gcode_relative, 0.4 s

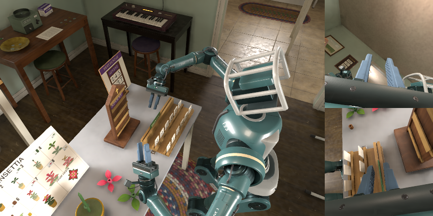R 499 -125 947, 11 62 -77, 99 -16 0, 20. L 431 222 1086, 24 -58 78, -82 30 48, 30. Base. Camera 212 730 1893, 18 -66 -73, -97 -26 0

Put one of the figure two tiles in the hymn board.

T1 G91 G1 X-62.7 Y26.0 Z-54.2 A-3.4 B0.6 C-1.3 S20.3
